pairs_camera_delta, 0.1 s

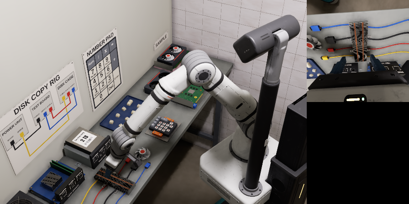R -161 268 1602, -24 62 75, -49 59 -64, 75. Base. Camera 1328, -4 -75 -66

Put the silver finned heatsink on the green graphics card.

position x=+1 y=+15 z=+13 | base forward=+0 left=+0 turn_left=+0.0
